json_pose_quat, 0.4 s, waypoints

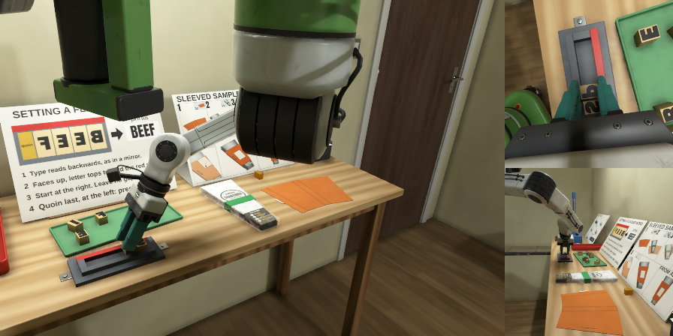R 712 -26 48, 18 46 -87, 93 -36 0, 29. Base. Camera 109 411 539, 50 -77 -39, -82 -56 6
{"arm": {"position": [0.712, -0.026, 0.048], "rotation": [0.143, -0.799, -0.546, -0.208], "gripper": 0.029}, "base": [0.000, 0.000, 0.000]}

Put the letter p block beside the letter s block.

{"arm": {"position": [0.711, -0.030, 0.040], "gripper": 0.020}, "base": [0.000, 0.000, 0.001]}
